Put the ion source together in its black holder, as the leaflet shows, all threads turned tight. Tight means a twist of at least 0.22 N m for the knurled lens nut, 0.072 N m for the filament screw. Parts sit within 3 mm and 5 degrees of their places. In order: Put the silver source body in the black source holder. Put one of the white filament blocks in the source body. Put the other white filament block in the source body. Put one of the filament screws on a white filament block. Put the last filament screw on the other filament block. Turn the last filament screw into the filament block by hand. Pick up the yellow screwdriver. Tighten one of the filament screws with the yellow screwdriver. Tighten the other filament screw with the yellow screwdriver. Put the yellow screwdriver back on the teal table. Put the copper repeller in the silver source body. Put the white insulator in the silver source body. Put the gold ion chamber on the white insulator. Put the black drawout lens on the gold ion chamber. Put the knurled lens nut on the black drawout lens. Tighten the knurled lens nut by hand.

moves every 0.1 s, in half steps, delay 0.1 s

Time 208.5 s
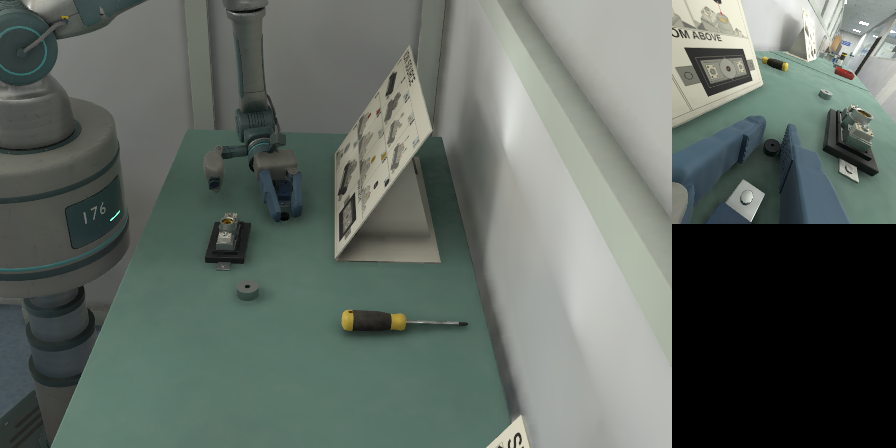C532 R479692559527534410405498470024e449576609

hold
hold
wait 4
R497486500
R495470497
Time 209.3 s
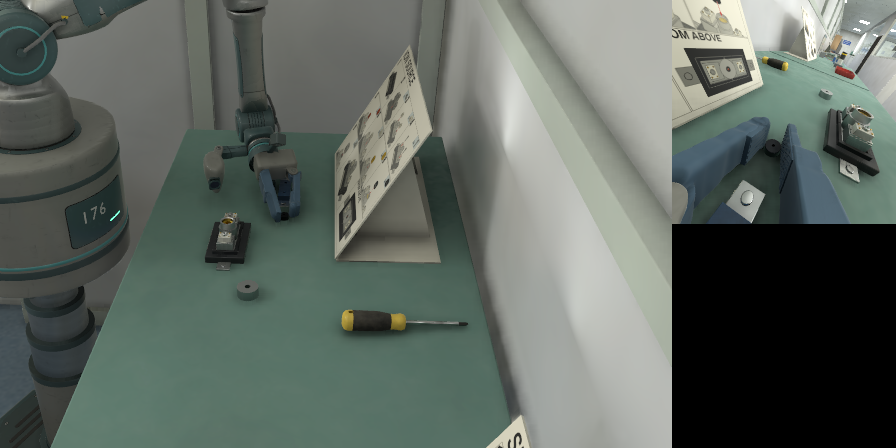C532 R479692558527534410404499470019e449576609

R488446489500502500500
R474432477500506500500
R456434459500514500500
R437450441500520500500
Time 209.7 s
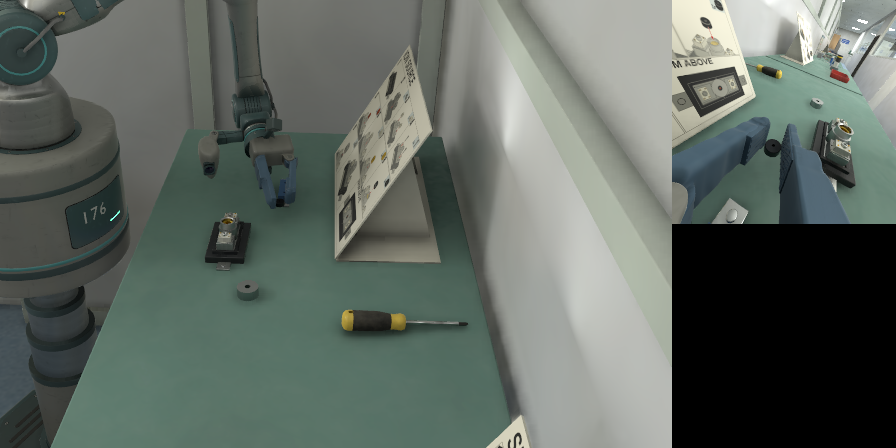C532 R476681556526535410404499472019e446567607

R427466431497522500500
R425474428497522500500
R425482431497522500500
R433488437500522500500
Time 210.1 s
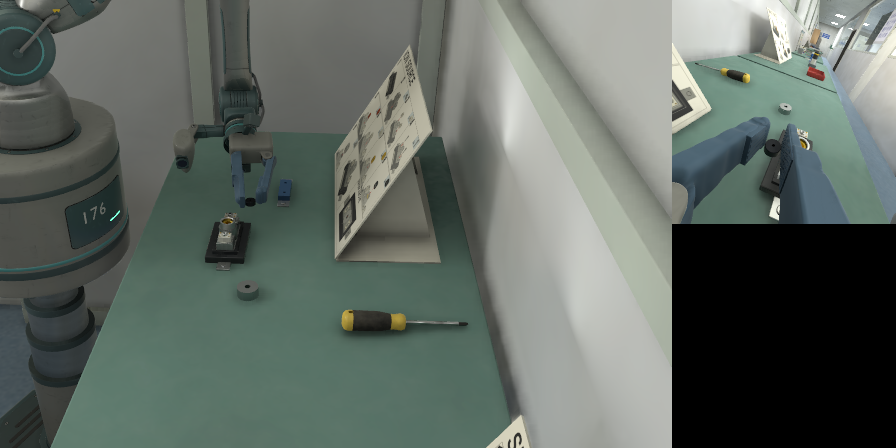C532 R462675542512534407401499487019e446559600

R453498456500516500500
R474506477
R488508492
R493506495500502500500
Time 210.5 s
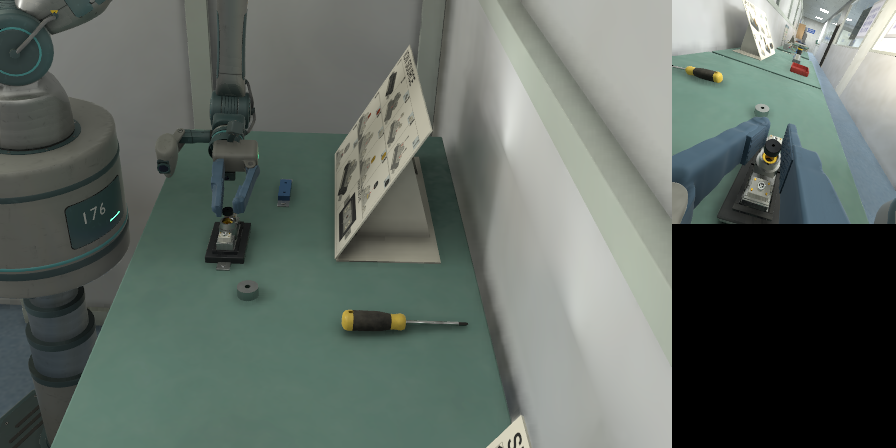C532 R454675534504534406400499495019e448558594

hold
hold
hold
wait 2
R499502499
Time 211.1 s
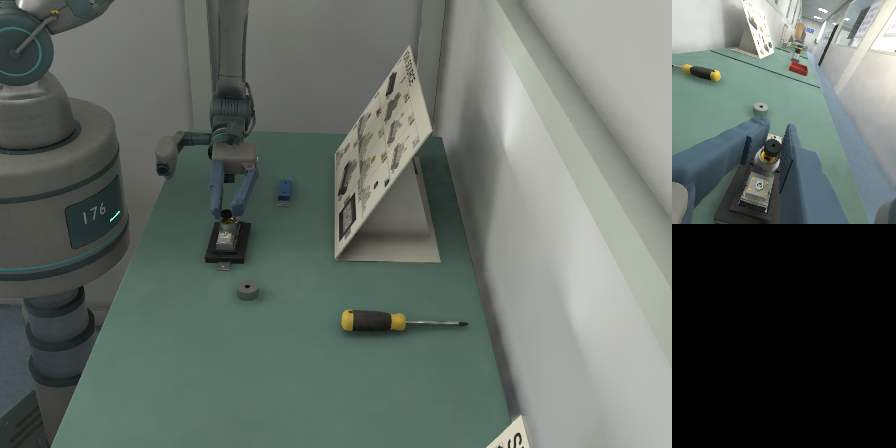C532 R454676534503534406400499496019e448559594

R499508499
R499512499
R500510500
R499508501
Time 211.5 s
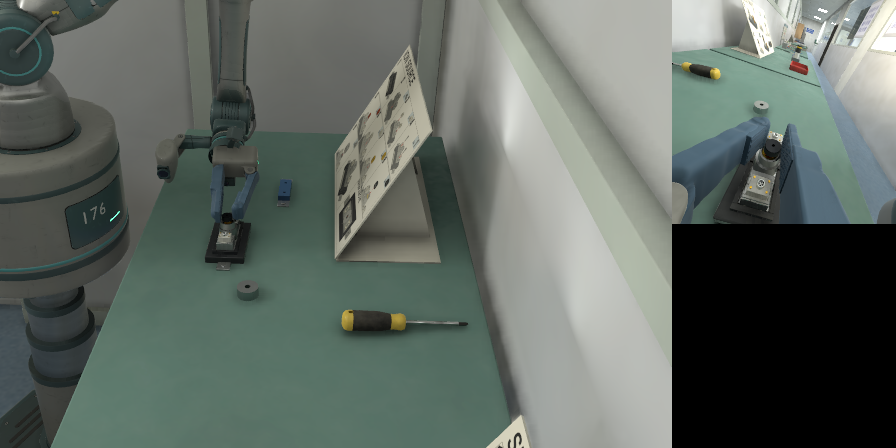C532 R454678534503534406400499496019e449561594

R497504500
hold
R499502499
hold
hold
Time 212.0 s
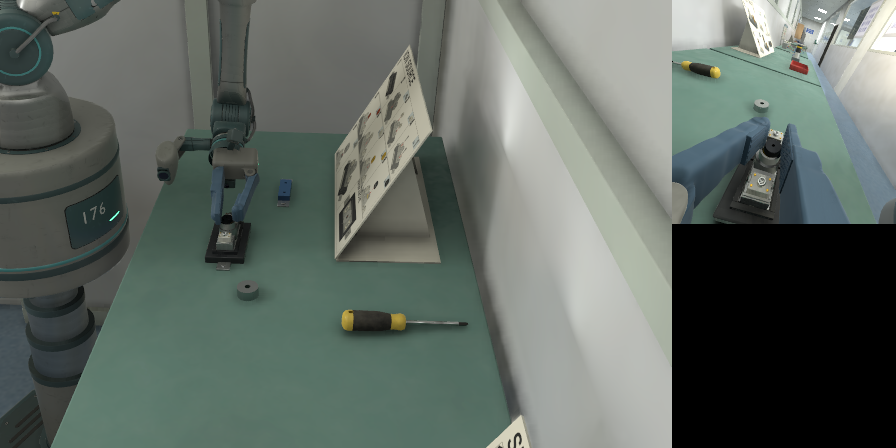C532 R454679534503534406400499496019e450562594

hold
R499498499501500499510
R499498499501500499505
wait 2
R497498500500498500500
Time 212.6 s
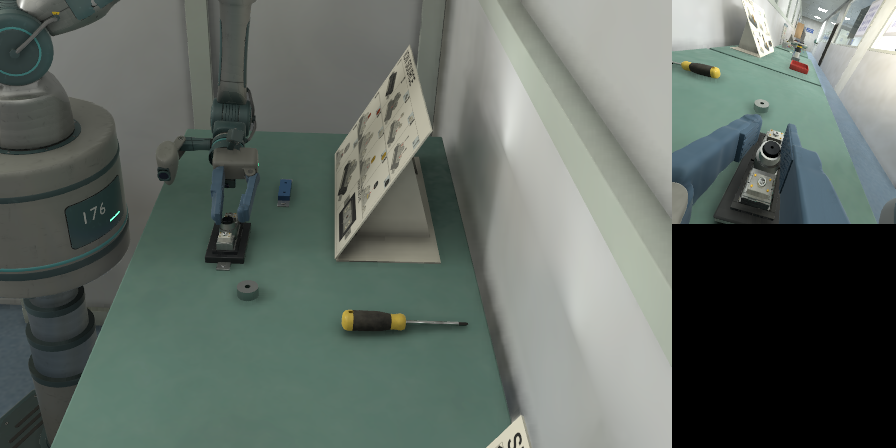C532 R454679534503534406400499496025e450562594

hold
R497498500500500500500
hold
hold
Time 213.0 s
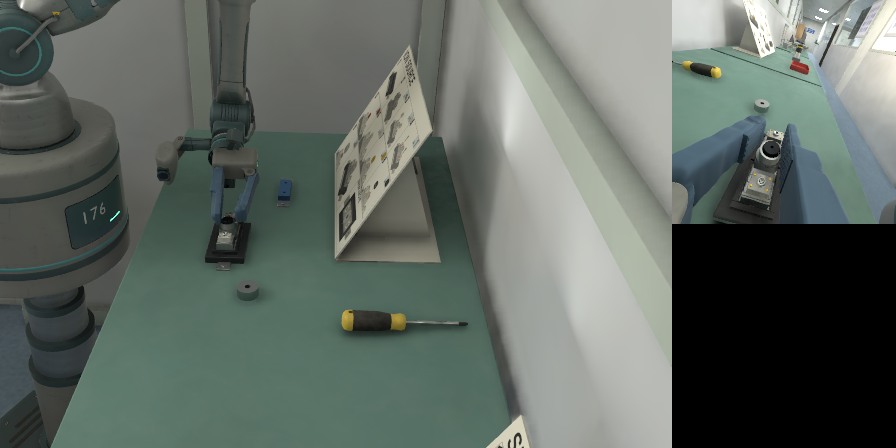C532 R454679534503534406400499496024e450562594

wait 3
R497486497503500500500
R499476493506500500520
R502476482517498501500
R506486471527496503500
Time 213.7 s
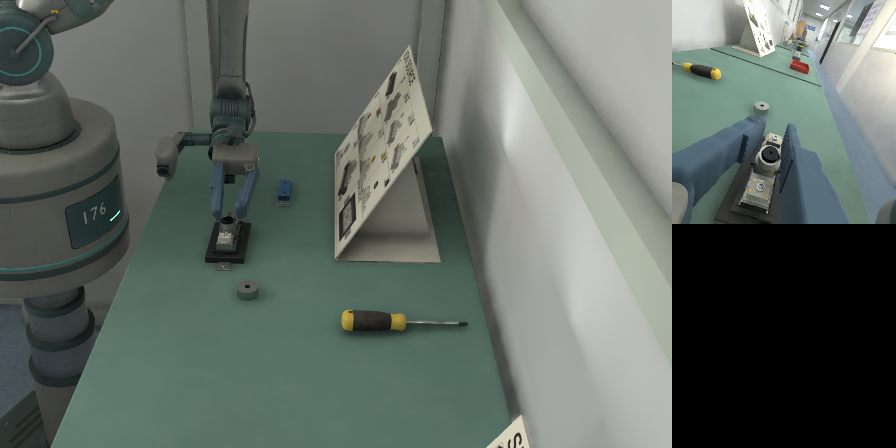C532 R454676533503537407400498496025e449559593

R508494464535496503500
R508500461537496505500
R509504462538496506500
R509506462538496506500
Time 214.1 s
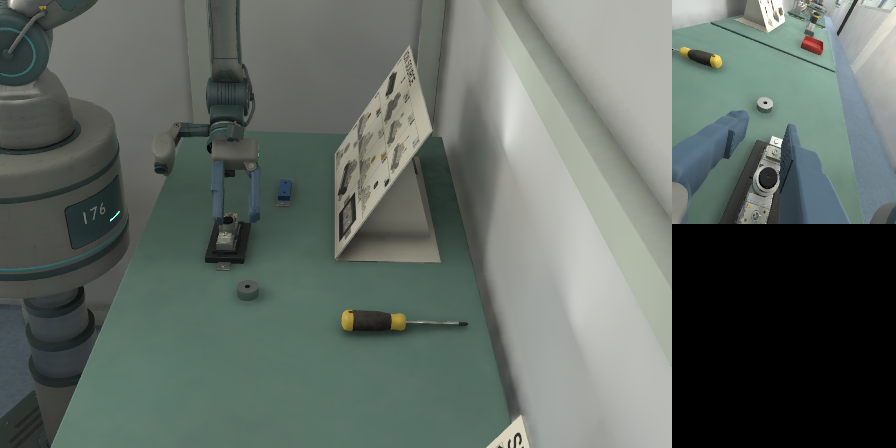C532 R456676526504558418400497492044e444546579

R509506462539496505500
R508506461539494505500
R508504464538494506500
R508504464536496508500
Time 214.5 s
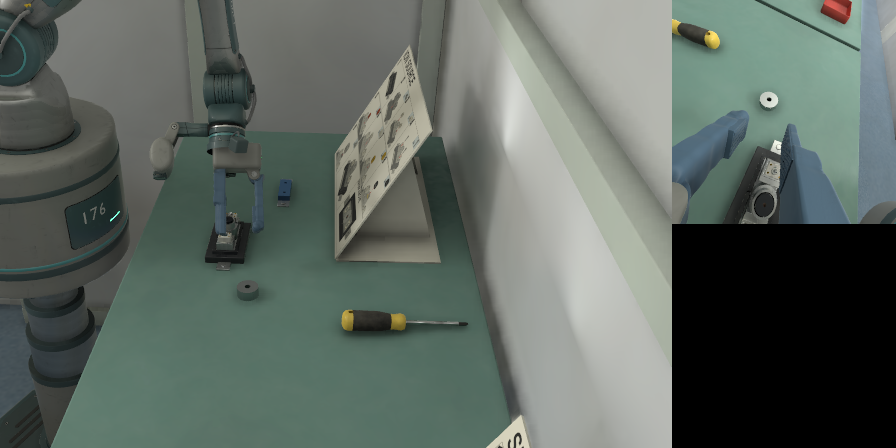C532 R459677518504578437401494488044e438536561

R508504464538496509500
R508504464538496509500
R508502464536494508500
R508502464536494508500
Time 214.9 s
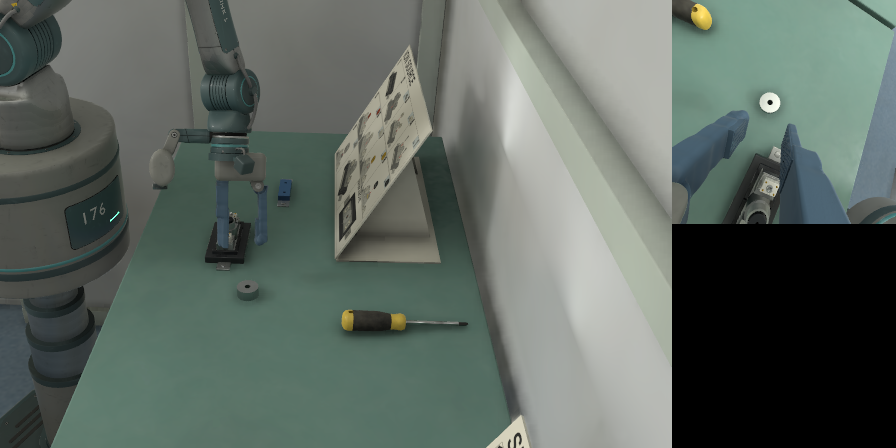C532 R461679510499592462402491482044e430530543

R508504464535494509500
R508508466533494510500
R507518469533494510500
R507526472532494509500
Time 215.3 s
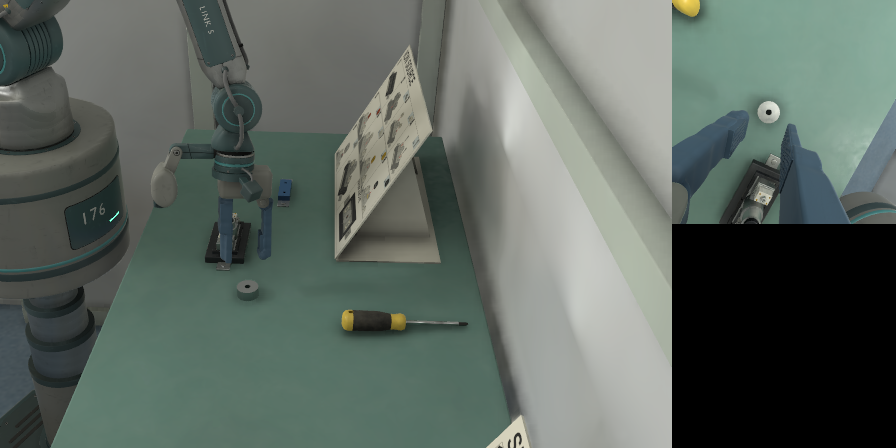C532 R462680504494598482403490477044e428531534

R505528479525496507500
R502526490514496504500
R499518499506498500500
R497510503
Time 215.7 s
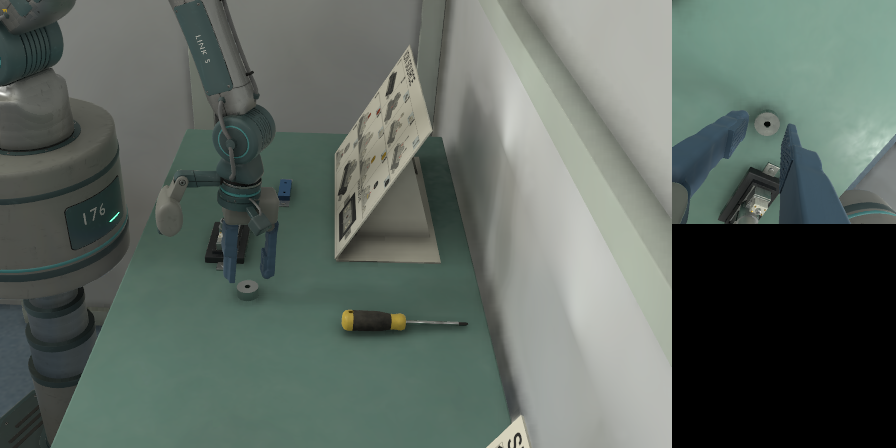C532 R464686500490599497404489473044e431537524

hold
R500500500500500500500
hold
hold
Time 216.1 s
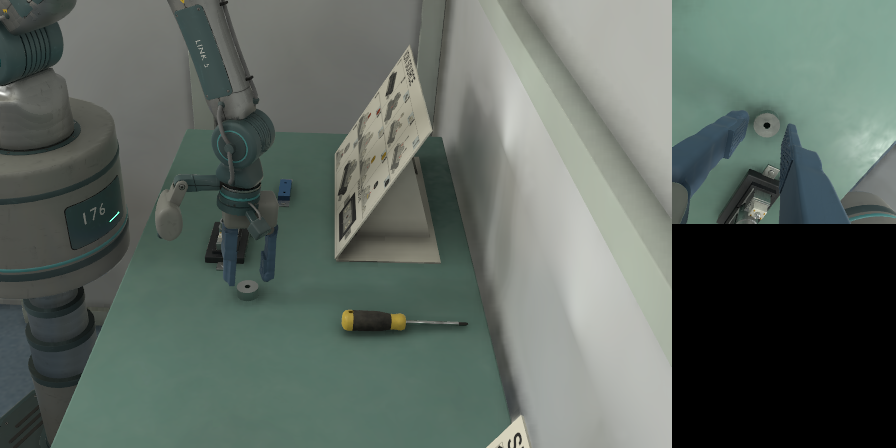C532 R464687500490599497404489473044e432539523

hold
hold
hold
R500498503
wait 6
R497506503
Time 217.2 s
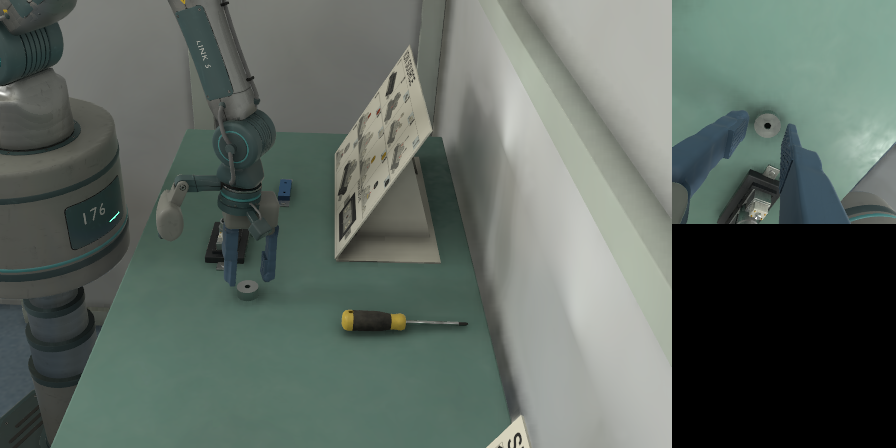C532 R464687500490599497404489473044e432539523

R498514504
R498522504
R500522503
R499520501
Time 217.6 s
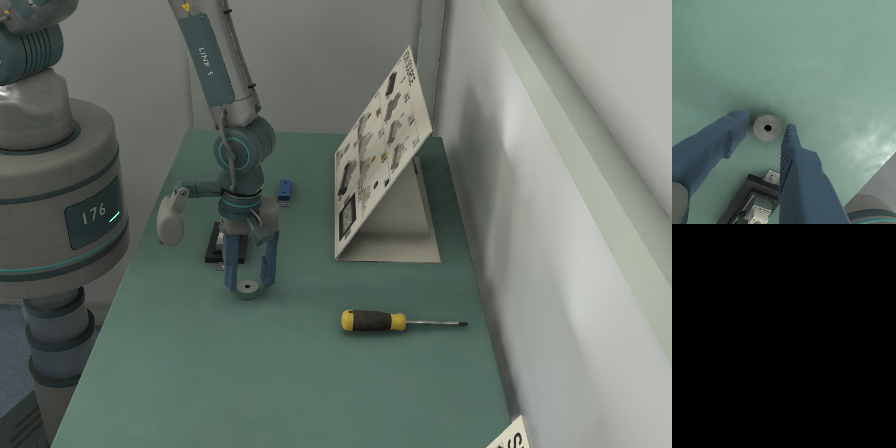C532 R464691500490599497404489473044e433541522

R499516501
R499510501
R501504501
hold
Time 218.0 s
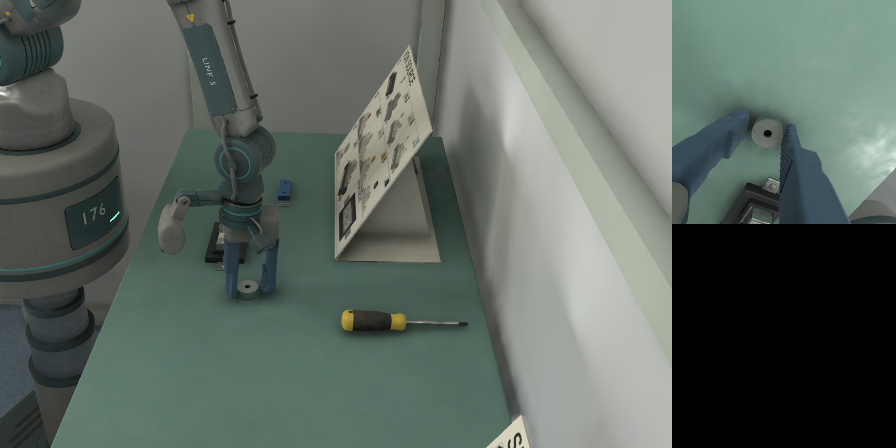C532 R464694501490599497404489473044e435543521

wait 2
R497498503500500500460
R499498501500500500460
R499498501500500500460
R497498500500500500460
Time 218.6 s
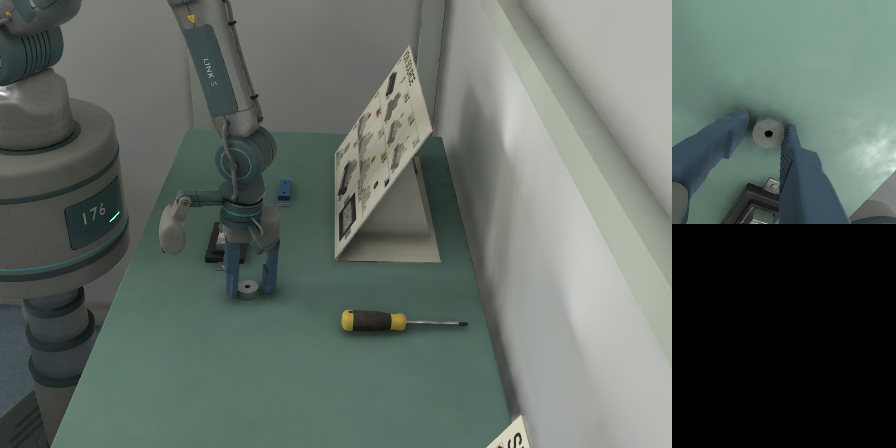C532 R464694501490599497404489473042e436544522

R497498500500500500490
R499498501500500500490
R499498501500500500490
hold
hold
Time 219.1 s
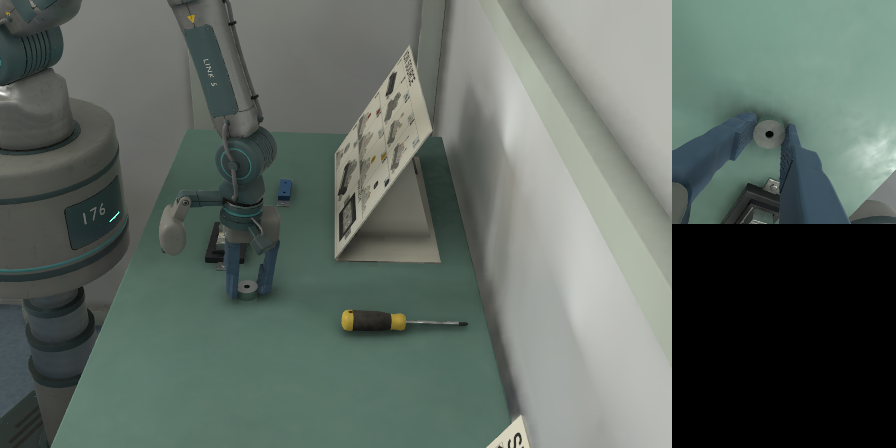C532 R464694501490599497404489473035e436544521

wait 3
R499482501
R498464504
R495436515500496500500
R488418532500492500500
R480418558500486500500
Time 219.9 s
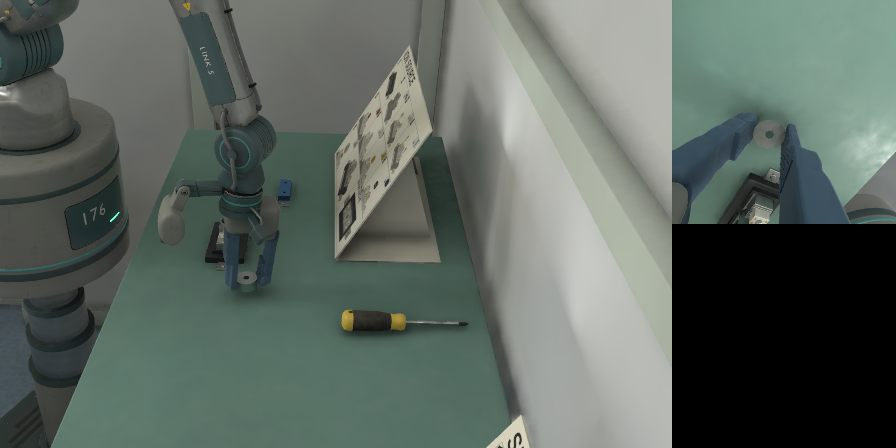C532 R464688502490599497405489472035e432539524

R473434583500480500500
R466454600500478500500
R464470604501476501500
R466488603503476500500
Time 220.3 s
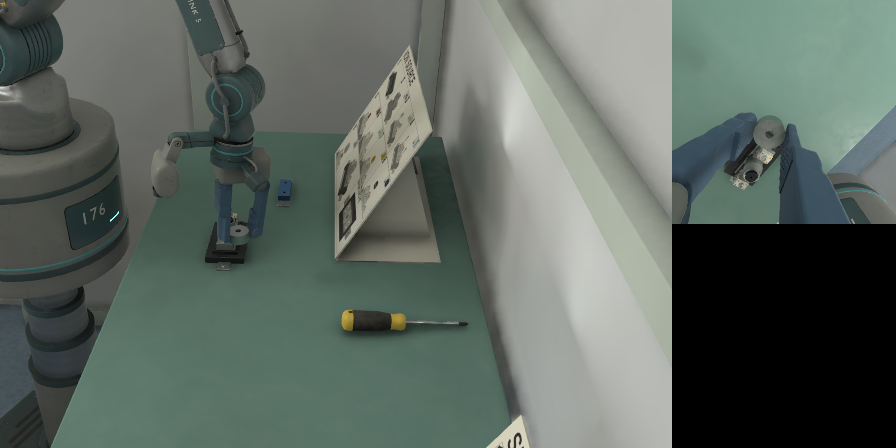C532 R459675516491599495409489461035e423527536

R469502595503478500500
R477514564503486500500
R487520533501492501500
R495518510
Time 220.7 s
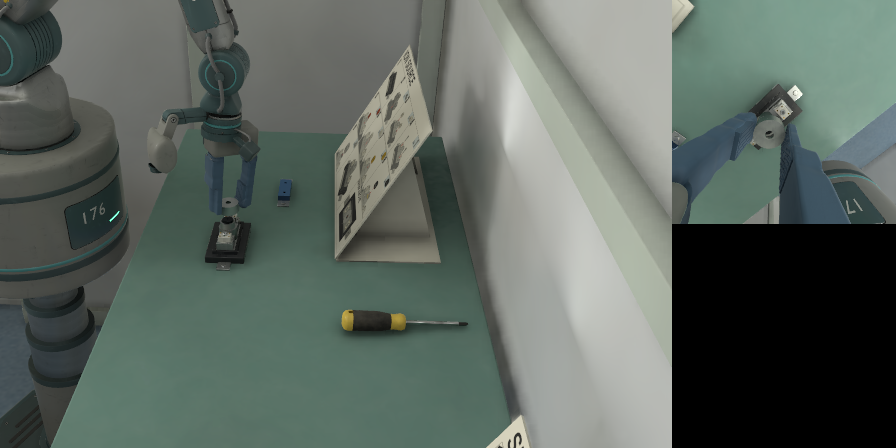C532 R453674534491599494415489448035e421523547

R497510503
hold
hold
R499498501
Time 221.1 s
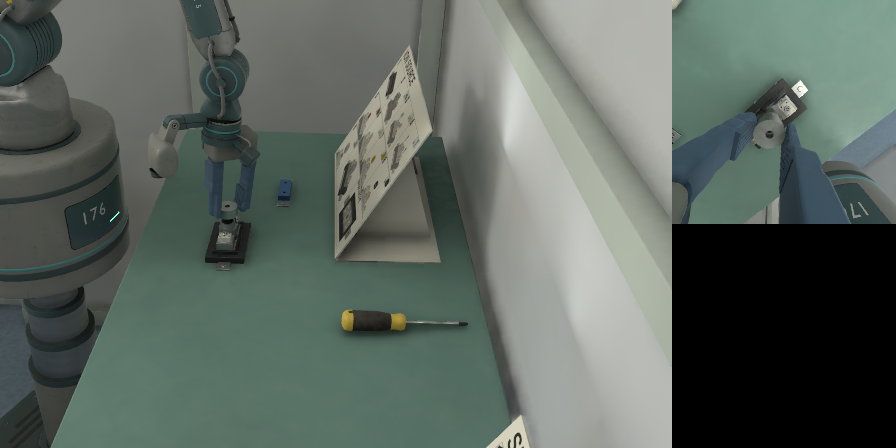C532 R452677536491599494416489447035e424525547

hold
hold
hold
R496504501493500495500
R496510504486500491500
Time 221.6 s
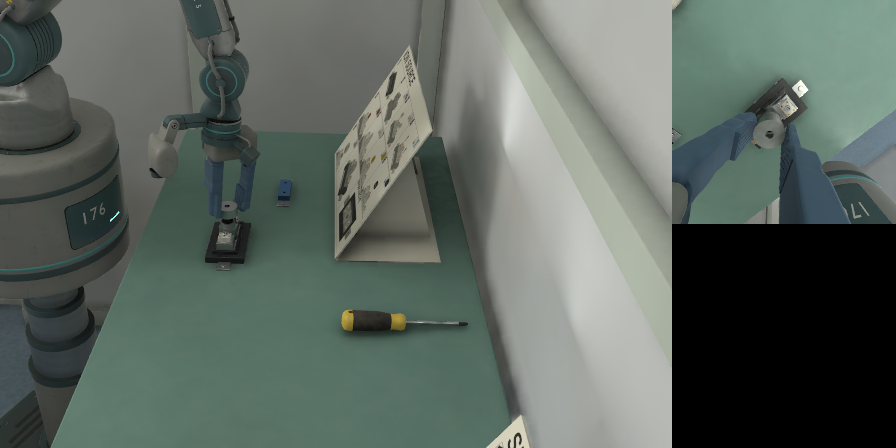C532 R452677536491599494416489447035e424525547

R495512507485500489500
R495508507486500491500
R496504504492500494500
R497502503496500496500
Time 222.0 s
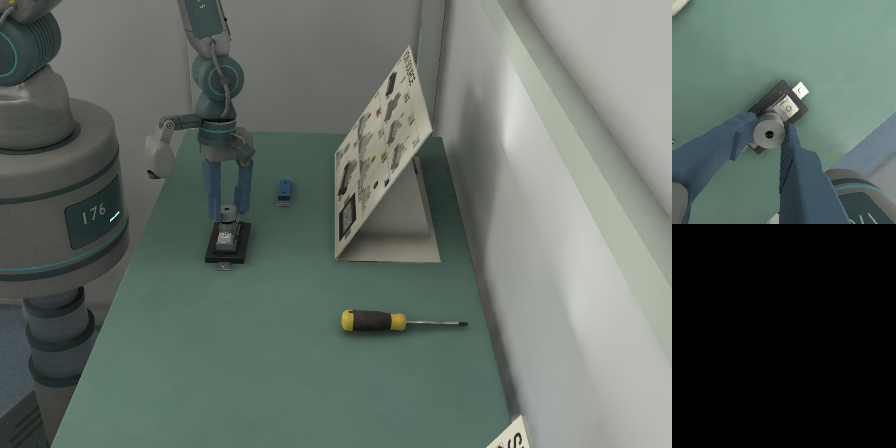C532 R452680537497599485415489448035e425525550

R497502500
R497504500
R499502499
R500500497
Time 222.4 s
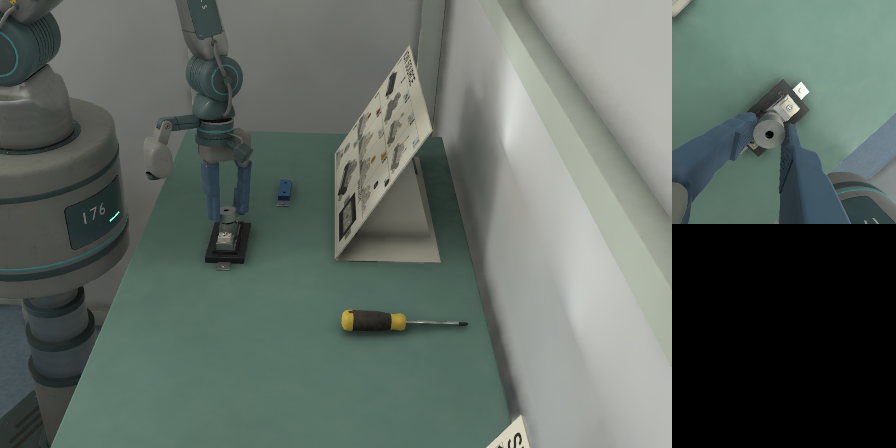C532 R452681537498599483415490448035e426526551

R499498496501500501500
R499500496504500504500
R499500496508500506500
R499500496514500509500
